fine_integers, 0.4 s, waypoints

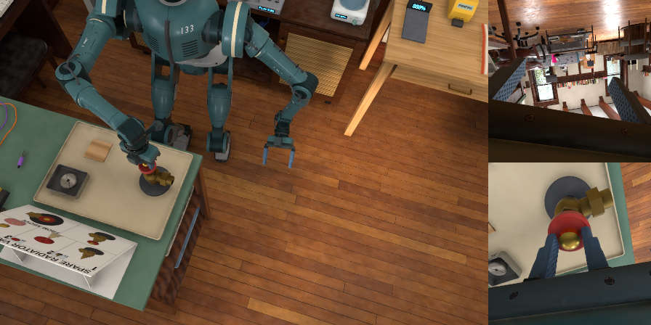R 533 -2 977, 1 -1 -100, 29 96 0, 31. L 280 442 575, 94 1 -35, 11 94 33, 109. Base. Camera 980 361 2121, -40 -4 -91, -16 99 3
53277,-157,97703,4665,30946,-55,3138,27970,44201,57533,3363,19074,2480,10856,0,0,0

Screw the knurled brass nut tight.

53296,-173,97716,-8540,30142,-115,3138,27981,44217,57581,3384,19094,2476,10856,-24,35,-1
